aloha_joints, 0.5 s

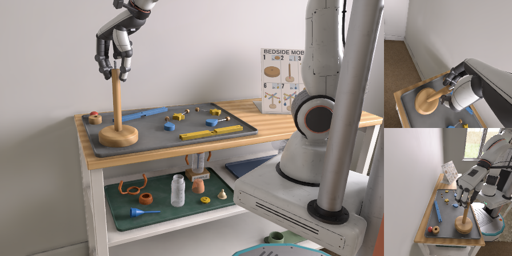R joints -32 -1 101 -34 53 18, 604 273 224, -1 -1 -100, 99 16 -1, 29, tips 21 41 176, 34 91 177, 8 91 177, -14 57 92, -31 56 82. Torso joints 325. Camera -208 819 431, 62 -69 -36, -73 -68 4
[-0.552, -0.013, 1.762, -0.596, 0.930, 0.307, 0.22, 0.021, 0.041, 0.176, 0.034, 0.091, 0.177, 0.008, 0.091, 0.177, -0.014, 0.057, 0.092, -0.031, 0.056, 0.082, 0.325]

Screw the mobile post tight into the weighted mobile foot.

[-0.386, 0.004, 1.743, 0.030, 0.891, -0.689, 0.22, 0.021, 0.041, 0.176, 0.034, 0.092, 0.178, 0.009, 0.092, 0.178, -0.015, 0.057, 0.094, -0.030, 0.055, 0.084, 0.325]
